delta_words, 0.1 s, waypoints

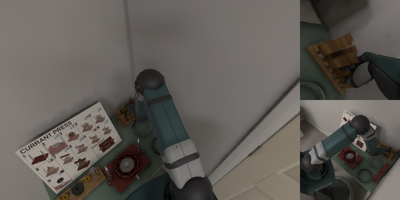R -108 811 656, 14 88 46, -70 -24 67, 10, tips 16 33 124, 21 57 125, 4 58 125. Base. Camera 875, 0 72 69, 100 0 0

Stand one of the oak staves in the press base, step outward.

R right 1 tipleft 1 close 10t500510497i500494498m500497499 B500500500
